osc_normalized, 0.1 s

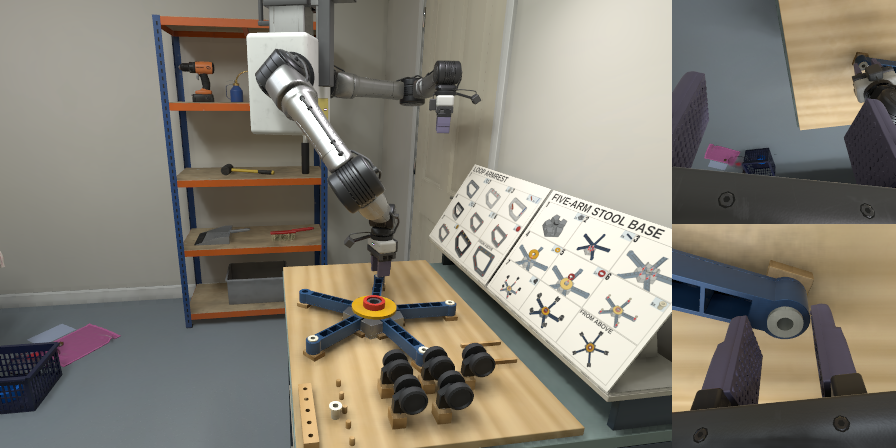R 307 -130 902, 0 0 -100, -50 87 0, 36. L 470 130 1311, 0 0 -100, 0 -100 0, 94. Base. Camera 403 -1315 1406, -19 94 -29, 98 20 1

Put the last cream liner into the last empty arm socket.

[-0.006, -0.122, 0.044, 0.000, 0.000, 0.000, 0.23, 0.000, 0.000, 0.000, 0.000, 0.000, 0.000, -1.00, 0.000, 0.000, 0.000]
